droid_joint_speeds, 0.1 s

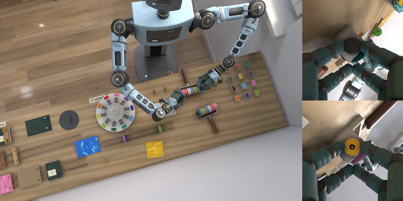R joints 74 15 -82 61 -40 77 52, 458 83 45, -50 76 -42, -71 -8 70, 17, tips 19 -17 130, 19 16 130, -19 6 127, -19 -5 127. L joints 48 100 -72 131 -23 21 -48, 418 209 45, 50 -76 -42, 70 7 71, 18, tips 18 16 131, 19 -18 131, -19 -6 127, -19 6 127. Torso joints 570. Base. Camera 603 -139 1164, -12 2 -99, 13 99 0

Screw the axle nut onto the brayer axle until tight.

[0.00, 0.00, 0.00, 0.00, 0.00, 0.00, 0.00, 0.97, 0.000, -0.080, 0.030, 0.000, 0.120, 0.055, 0.000, 0.075, 0.040, 0.000, -0.076, 0.041, 0.00, 0.00, 0.00, 0.00, 0.00, 0.00, 0.00, 0.96, 0.003, 0.060, 0.020, 0.000, -0.090, 0.035, 0.000, -0.035, 0.016, 0.000, 0.035, 0.016, 0.000, 0.000, 0.000, 0.00]
